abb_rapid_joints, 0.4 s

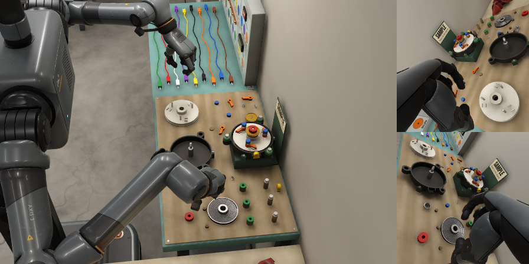R joints 0 58 -7 131 70 -70 -13, 461 -231 134, -1 0 -100, 61 79 -1, 20, tips 17 21 108, 26 72 109, 6 44 75, -13 40 67. L joints -10 58 3 140 64 -71 -1, 438 254 160, 0 -1 -100, -77 64 0, 16, tips 17 -24 107, 26 -69 109, 6 -44 75, -13 -41 67. Torso joints 725. Base. Camera 367 -923 1148, 7 67 -74, 99 -10 1
T_ROB_R: MoveAbsJ [-0.3,58.3,-6.6,131.3,70.2,-70.2,-13.4], vmax, fine, tool0;
T_ROB_R: g_MoveTo 20.4;
T_ROB_R: Set_thumb [17.4,20.7,107.5];
T_ROB_R: Set_index [26.2,71.7,108.8];
T_ROB_R: Set_middle [5.6,43.5,74.9];
T_ROB_R: Set_ring [-13.1,40.3,66.8];
T_ROB_L: MoveAbsJ [-10.3,57.7,3.1,139.5,63.8,-71.3,-1.2], vmax, fine, tool0;
T_ROB_L: g_MoveTo 16.2;
T_ROB_L: Set_thumb [17.4,-23.5,107.1];
T_ROB_L: Set_index [25.9,-68.6,108.7];
T_ROB_L: Set_middle [5.6,-43.8,74.6];
T_ROB_L: Set_ring [-13.1,-40.7,66.8];
Set_torso [725.2];
Set_base [0.0,0.0,0.0];

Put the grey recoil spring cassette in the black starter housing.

T_ROB_R: MoveAbsJ [12.8,54.3,-17.3,116.6,79.0,-72.3,-35.3], vmax, fine, tool0;
T_ROB_R: g_MoveTo 20.2;
T_ROB_R: Set_thumb [17.4,20.5,107.5];
T_ROB_R: Set_index [26.0,71.8,108.7];
T_ROB_R: Set_middle [5.6,43.6,74.8];
T_ROB_R: Set_ring [-13.1,40.0,67.0];
T_ROB_L: g_MoveTo 16.6;
T_ROB_L: Set_thumb [17.3,-22.7,107.5];
T_ROB_L: Set_index [26.1,-68.7,108.8];
T_ROB_L: Set_middle [5.6,-44.5,75.2];
T_ROB_L: Set_ring [-13.1,-40.8,67.0];
